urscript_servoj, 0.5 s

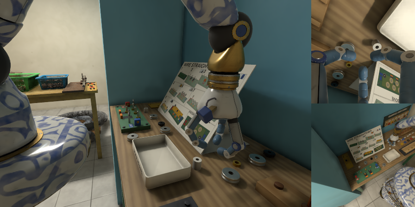R joints 15 34 1 102 0 44 -107, 515 -116 75, 1 1 -100, -6 100 1, 29, tips 0 -23 133, 20 11 132, -20 11 133. Torso joints 536. Base. Camera 281 -360 280, 32 90 -29, 94 -33 1
servoj([0.2701, 0.5959, 0.0221, 1.7824, -0.0067, 0.7605, -1.8758])
rq_move(202)
set_thumb([0.000, -0.023, 0.133])
set_index([0.020, 0.011, 0.132])
set_middle([-0.020, 0.011, 0.133])
set_torso([0.536])
set_base([0.000, 0.000, 0.0000])

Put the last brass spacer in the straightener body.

servoj([0.2079, 0.8286, -0.0128, 1.3857, 0.0159, 0.9152, -1.7964])
set_middle([-0.019, 0.011, 0.132])
set_base([0.000, 0.000, 0.0001])
